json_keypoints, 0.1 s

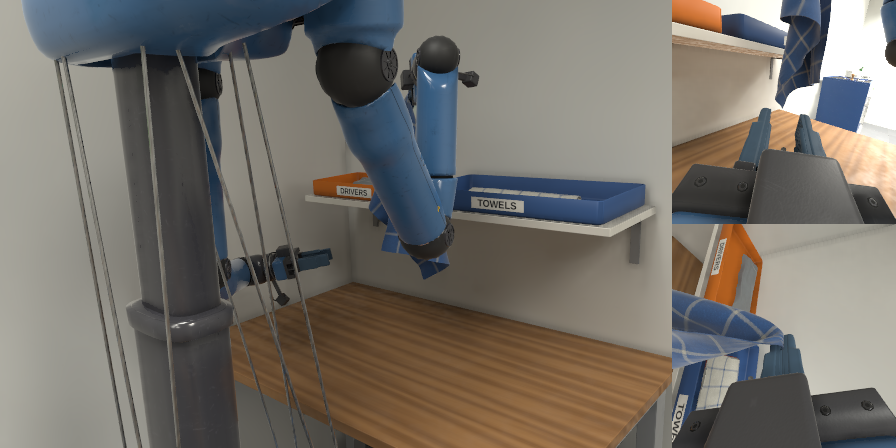R 506 2 628, 64 72 -27, 18 20 96, 2. L 407 215 247, 55 -82 17, -82 -57 -8, 30. Camera -565 -805 623, 69 69 -20, 70 -71 -5
{"right": {"points": [429.1, -84.4, 660.3, 504.2, -0.6, 617.3, 508.3, 3.8, 638.4]}, "left": {"points": [341.3, 312.8, 226.1, 386.8, 200.6, 244.8, 427.6, 228.9, 249.0]}}

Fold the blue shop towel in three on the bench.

{"right": {"points": [429.1, -84.4, 660.3, 504.4, -0.4, 618.3, 508.1, 3.6, 637.6]}}
